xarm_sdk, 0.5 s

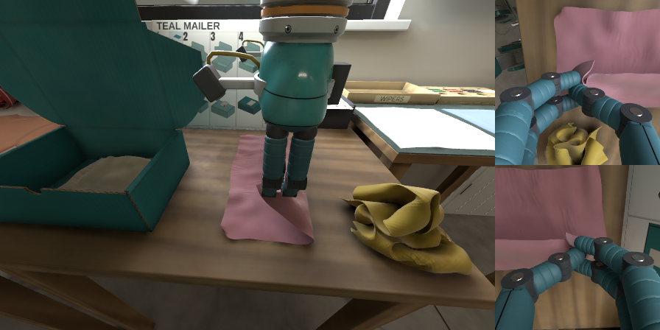R 573 -161 88, 0 0 -100, 96 -28 0, 0, tips 0 -2 142, 12 5 145, -12 1 144. L 338 -88 88, 0 1 -100, 96 -28 0, 0, tips 0 0 141, 12 -5 145, -12 -3 144. Base. Head -12 38. Camera 190 -18 240, 77 -16 -61, -21 -98 0
right.set_servo_cartesian([572.8, -161.1, 87.6, -179.7, 0.0, 73.6])
right.set_gripper_position(0)
right.move_thumb(0.0, -1.8, 141.7)
right.move_index(11.5, 5.0, 145.3)
right.move_middle(-11.5, 1.5, 143.6)
left.set_servo_cartesian([338.3, -88.1, 88.2, -179.9, -0.4, 73.6])
left.set_gripper_position(0)
left.move_thumb(0.0, 0.0, 141.1)
left.move_index(11.5, -5.5, 145.1)
left.move_middle(-11.5, -2.5, 143.8)
base.move(0.0, 0.0, 0.0)
head.move(-12.0, 37.9)

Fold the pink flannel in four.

right.set_servo_cartesian([584.3, -123.9, 53.9, -179.9, -0.1, 73.6])
right.move_thumb(0.0, 11.0, 134.4)
right.move_index(11.5, -8.8, 138.2)
right.move_middle(-11.5, -7.8, 138.9)
left.set_servo_cartesian([349.3, -50.9, 53.9, -180.0, -0.4, 73.6])
left.move_thumb(0.0, -11.2, 134.8)
left.move_index(11.5, 8.1, 138.2)
left.move_middle(-11.5, 7.5, 138.7)
